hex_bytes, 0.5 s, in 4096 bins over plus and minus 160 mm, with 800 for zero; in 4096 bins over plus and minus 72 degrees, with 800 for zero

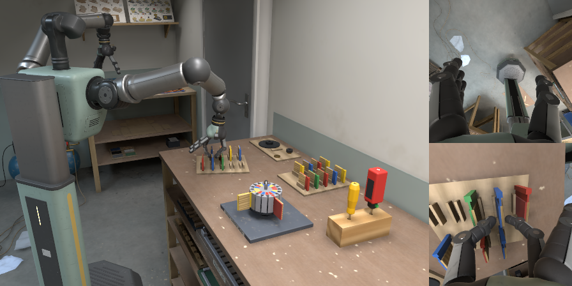R -12 609 1480, -16 99 -1, -99 -16 -4, 15, tips 0 -17 145, 23 103 129, 0 16 147, -23 103 129. L -612 302 2003, 0 100 0, 92 0 -40, 126, tips 0 76 145, 23 -74 147, 0 -74 147, -23 -74 147. Base. Camera 678, 0 35 94, 100 1 0

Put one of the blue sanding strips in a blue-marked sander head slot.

800800800800800800FFF80089F7F58008008008007137AE800800800800800800800800800000800800800800800800800800800800800800800800800
